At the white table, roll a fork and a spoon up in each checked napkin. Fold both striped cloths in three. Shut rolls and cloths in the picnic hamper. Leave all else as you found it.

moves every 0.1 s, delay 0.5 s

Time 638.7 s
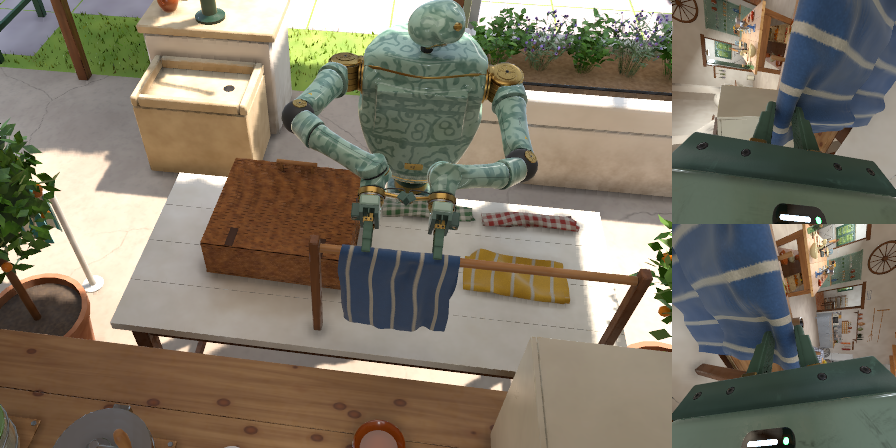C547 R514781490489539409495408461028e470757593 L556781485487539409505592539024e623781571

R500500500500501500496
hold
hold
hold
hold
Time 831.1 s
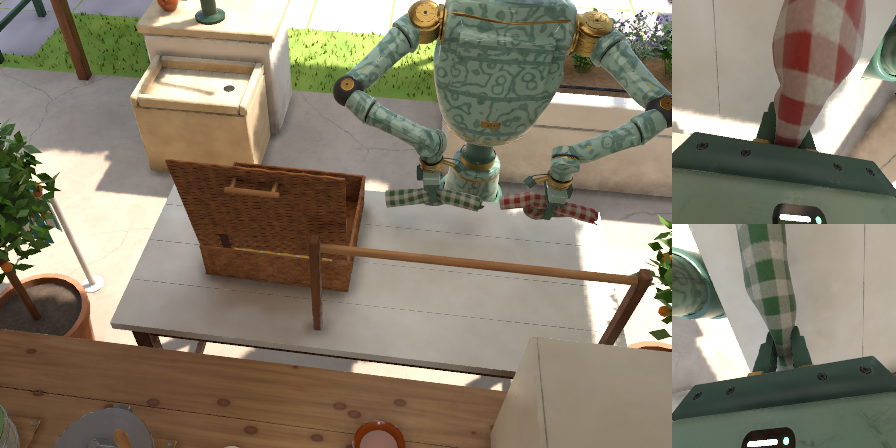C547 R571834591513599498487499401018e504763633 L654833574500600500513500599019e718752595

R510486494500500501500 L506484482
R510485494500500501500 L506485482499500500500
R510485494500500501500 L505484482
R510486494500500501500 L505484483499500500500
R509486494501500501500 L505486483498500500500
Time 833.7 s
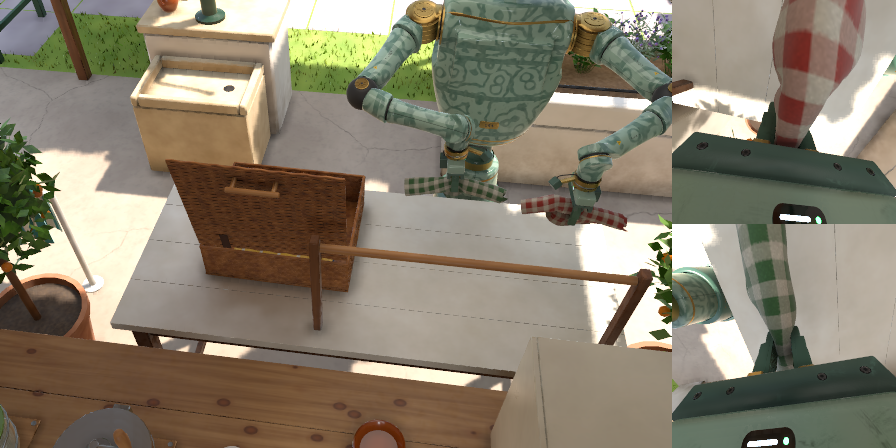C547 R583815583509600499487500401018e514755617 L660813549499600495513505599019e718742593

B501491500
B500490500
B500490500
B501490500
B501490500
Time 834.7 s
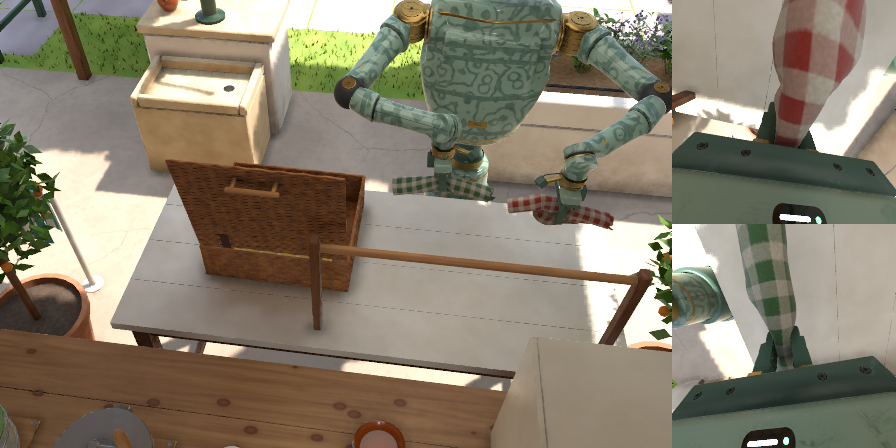C547 R573815583509600499487500401018e505755618 L650813550499600495513505599019e708742594

B500490500
B501490500
B501491500
B500491500
B500492500
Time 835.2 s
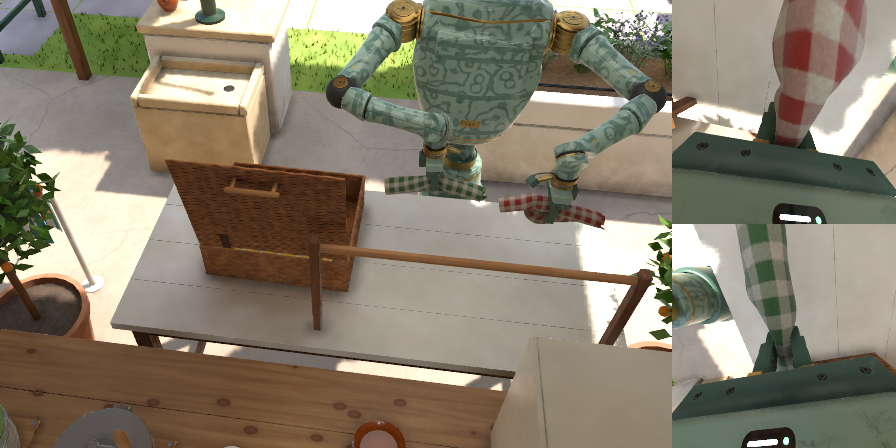C547 R568815584509600499487500401018e499755619 L645813550499600495513505599019e703742595

B500492500
B500493500
B501494500
B501495500
B500495500
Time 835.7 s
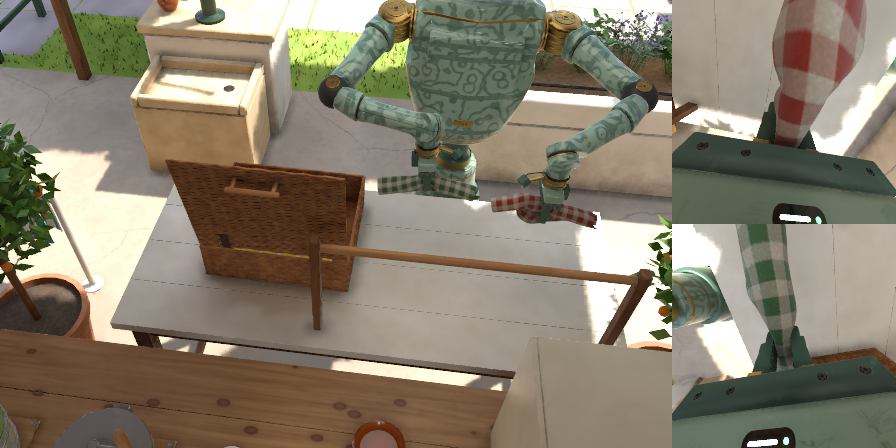C547 R563815584509600499487500401018e494755619 L639813550499600495513505599019e697742595

B500496500
B500497500
hold
B500499500
hold
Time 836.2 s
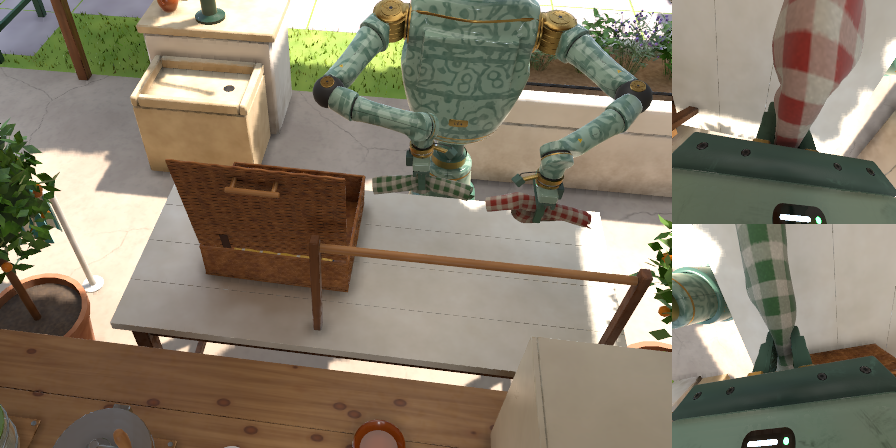C547 R559815584509600499487500401018e490755619 L636813551499600495513505599019e694742595

B500499500
B500498500
B500497500
B500497500
B500496500
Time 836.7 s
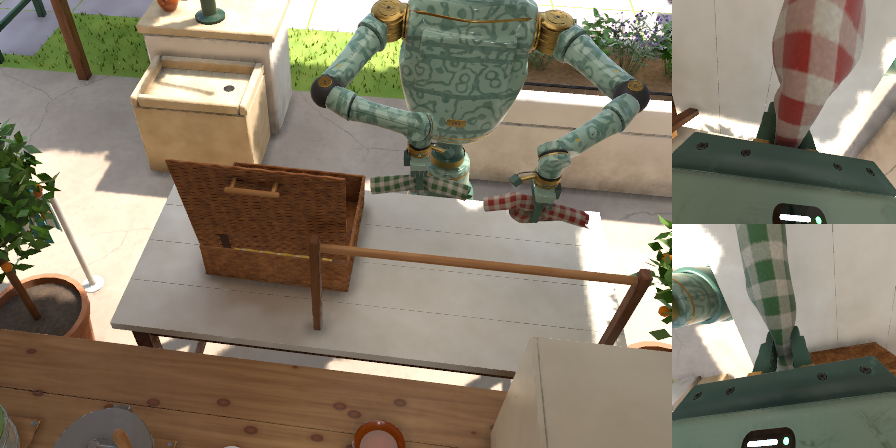C547 R558815585509600499487500401018e489755620 L634813551499600495513505599019e692742596

B501495500
B501494500
B500493500
B500492500
B500492500
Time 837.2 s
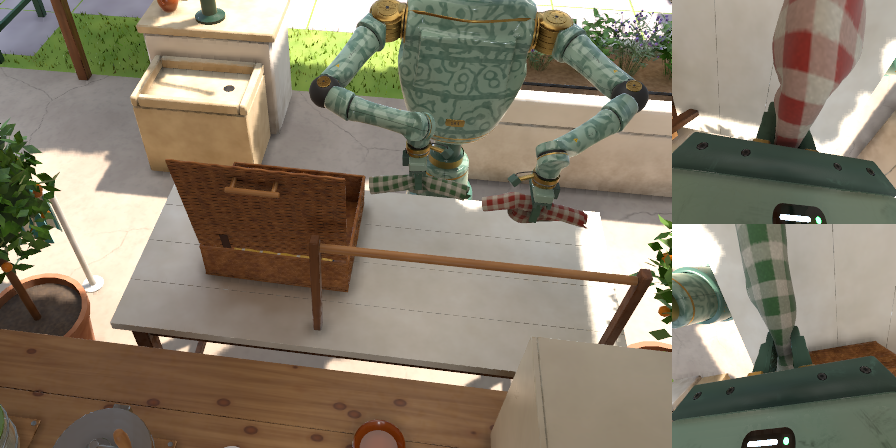C547 R556815585509600499487500401018e488755620 L633813551499600495513505599019e691742596

B501491500
B501491500
B500490500
B500490500
B501490500
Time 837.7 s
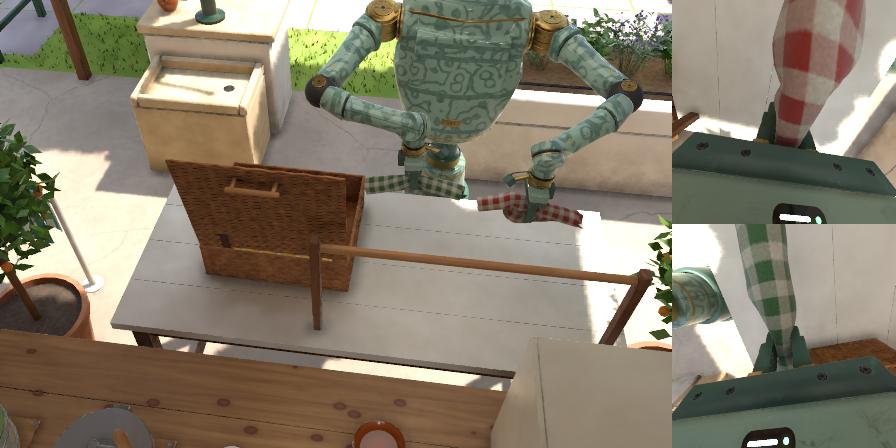C547 R553815585509600499487500401018e484755620 L630813551499600495513505599019e688742596

B501490500
B500489500
B500489500
B501489500
B501489500
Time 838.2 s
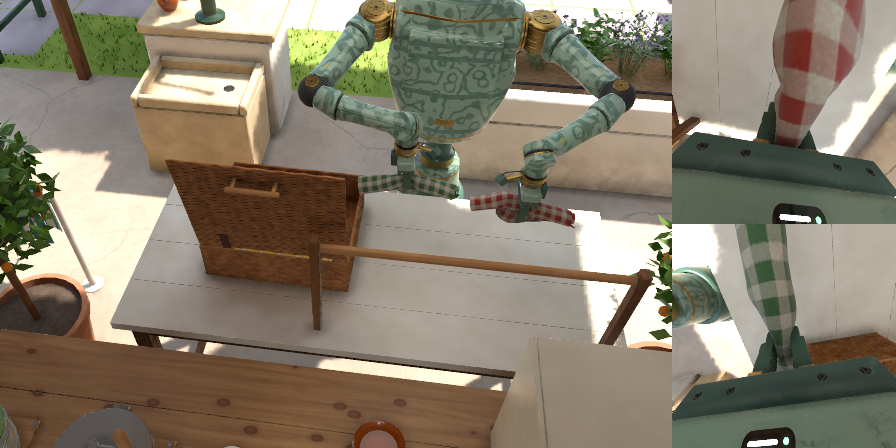C547 R548815586509600499487500401018e479755620 L625813552499600495513505599019e683742596

B500490500
B500491500
B501491500
B501490501
B500491501
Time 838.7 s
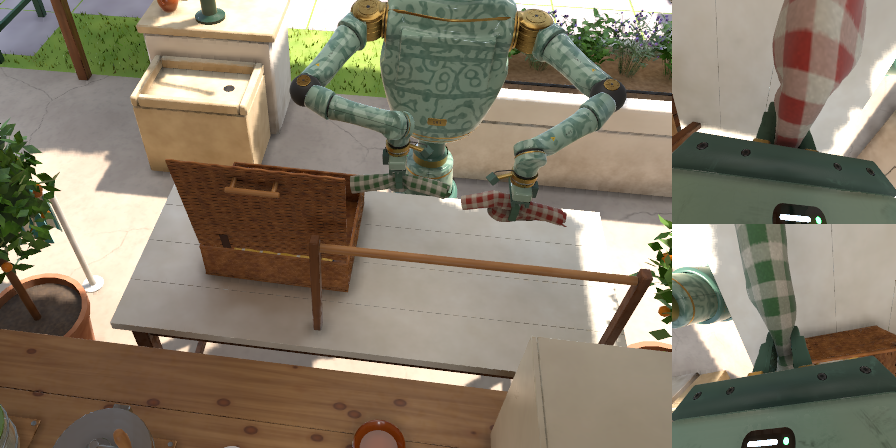C547 R542815586509600499487500401018e473755621 L619813552499600495513505599019e677742597

B500492500
B501493499
B501493500
B500494500
B500495500
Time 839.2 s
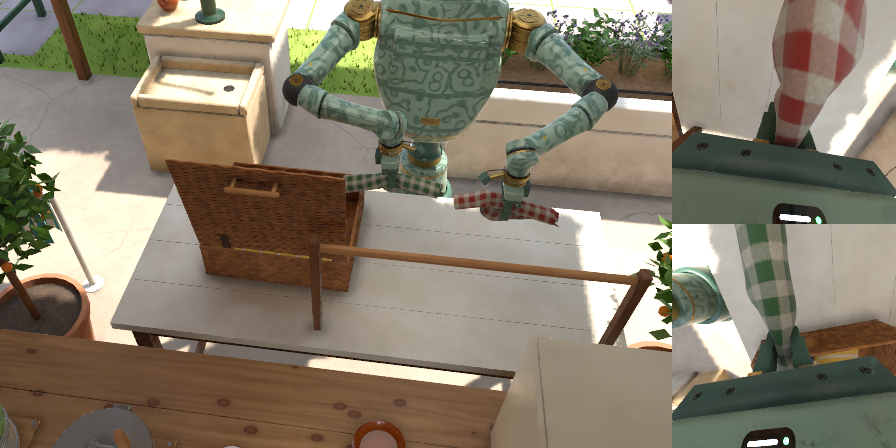C547 R537815586509600499487500401018e468755621 L614813553499600495513505599019e671742597

B500496500
B500496500
hold
B500499500
hold
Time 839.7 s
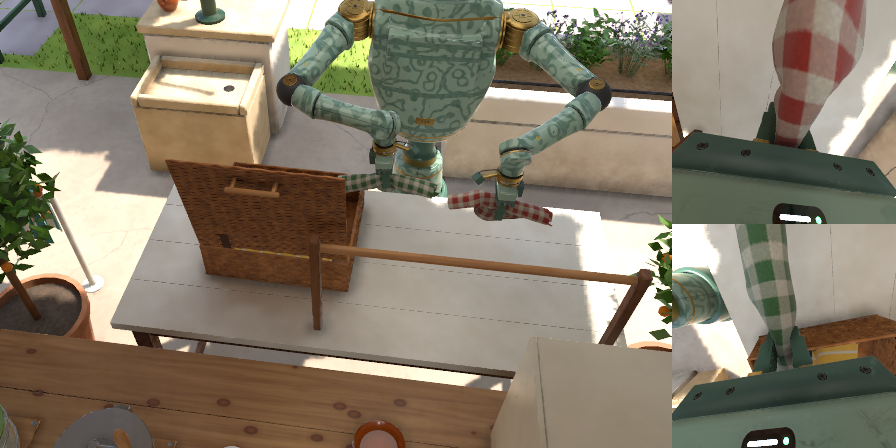C547 R533815587509600499487500401018e464755621 L610813553499600495513505599019e668742598

B500499500
B500498500
B500498500
B500497500
B501496500
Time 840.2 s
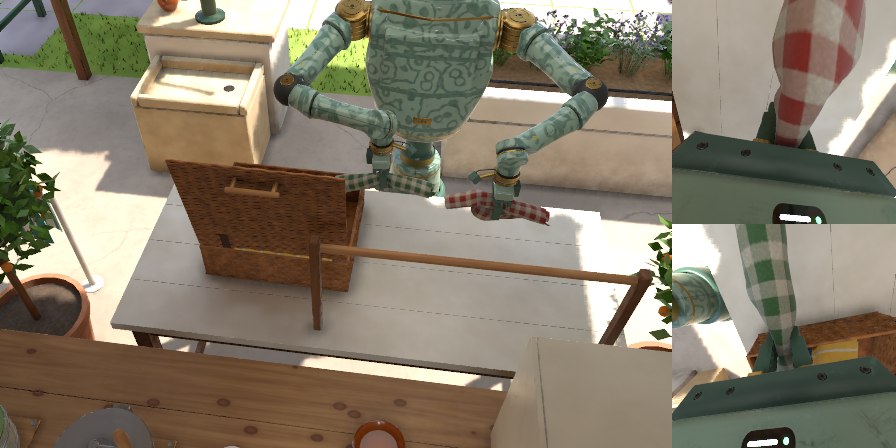C547 R531815587509600499487500401018e462755622 L608813553499600495513505599019e666742598

B501495500
B500494500
B500494500
B500493500
B500492500
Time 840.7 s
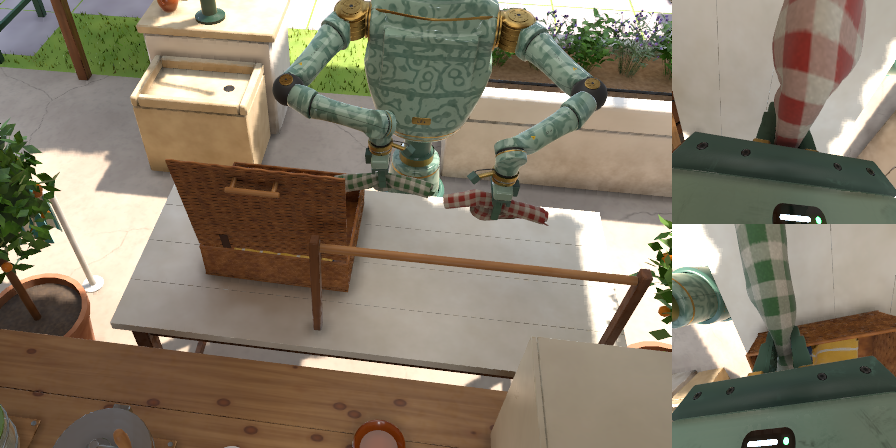C547 R530815587509600499487500401018e461755622 L607813553499600495513505599019e665742598

B501492501
B501491500
B500490500
B500490500
B501490500
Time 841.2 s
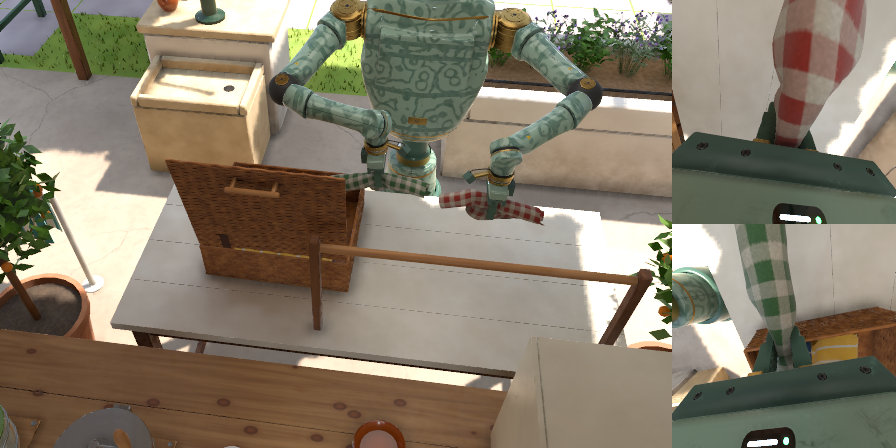C547 R527815587509600499487500401018e458755622 L604813554499600495513505599019e662742598

B501490500
B500490500
B500489500
B501489500
B501489500
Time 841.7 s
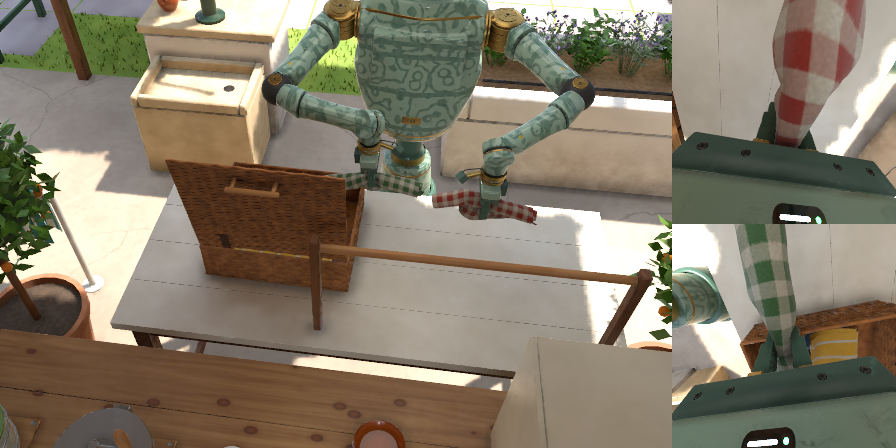C547 R522815588509600499487500401018e453755622 L599813554499600495513505599019e657742599

B500490500
B500490500
B501490500
B501491500
B500491500
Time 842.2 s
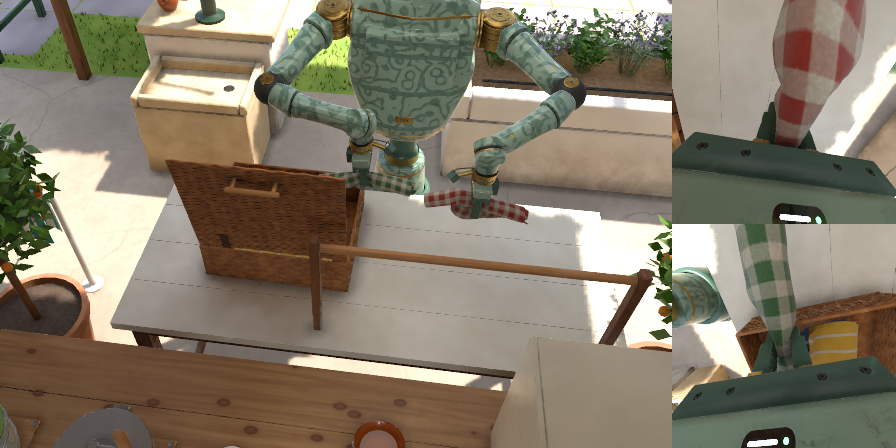C547 R516815588509600499487500401018e447755623 L593813555499600495513505599019e651742599

B500491500
B501492501
B501493500
B500494500
B500494500
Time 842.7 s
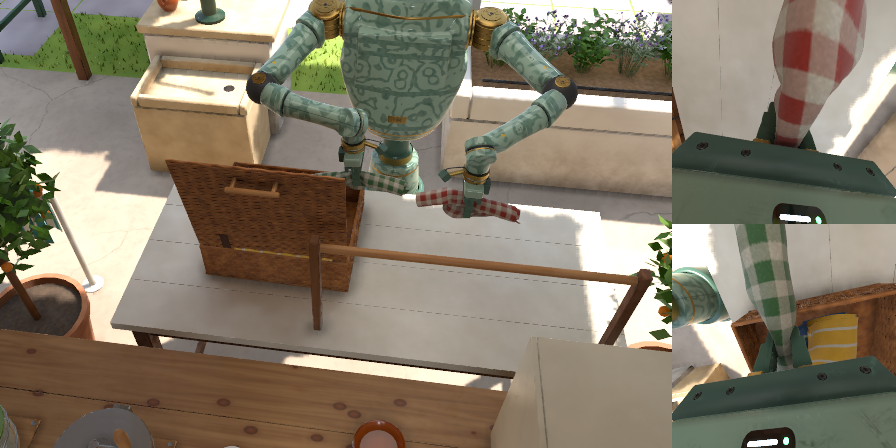C547 R511815589509600499487500401018e442755623 L587813555499600495513505599019e646742600

B500495500
B500496500
B500497500
hold
B500499500
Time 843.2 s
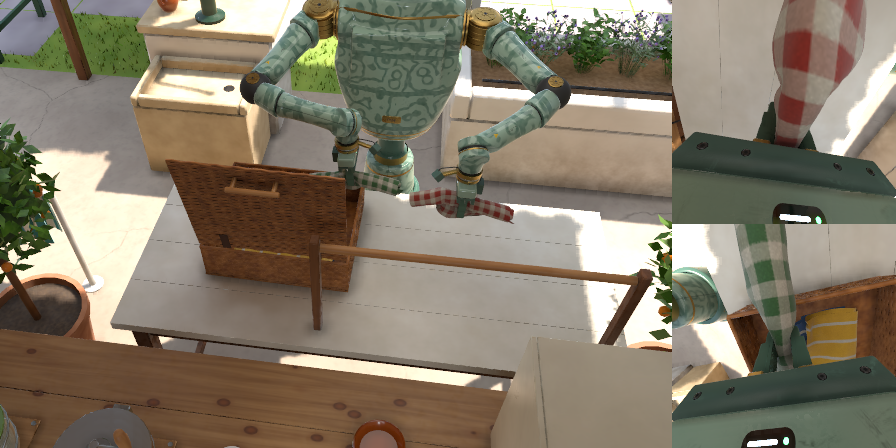C547 R506815589509600499487500401018e438755624 L583813555499600495513505599019e641742600

hold
B500499500
B500498500
B500497500
B500497500
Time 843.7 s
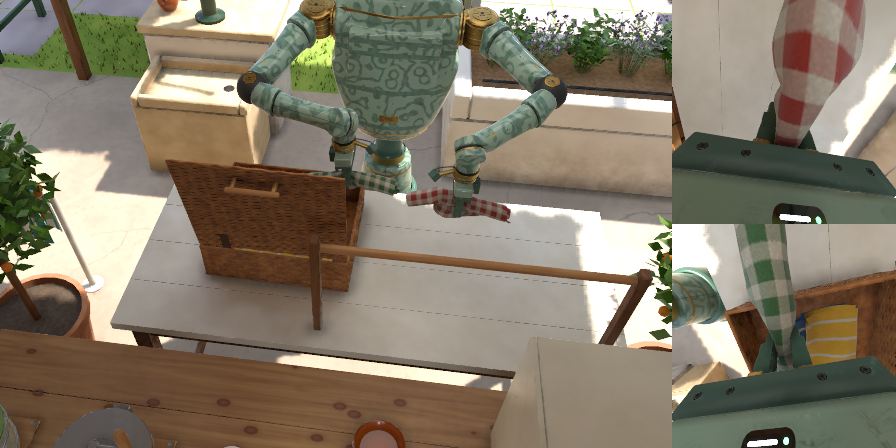C547 R504815589509600499487500401018e436755624 L581813556499600495513505599019e639742600

B501496500
B501495500
B500494500
B500494500
B500493500
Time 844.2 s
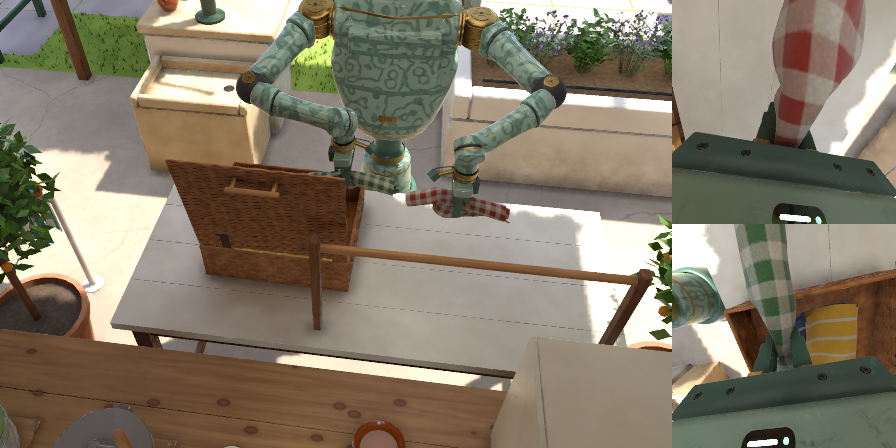C547 R504815589509600499487500401018e435755624 L581813556499600495513505599019e639742601

B500492500
B501491500
B501491500
B500491500
B500490500
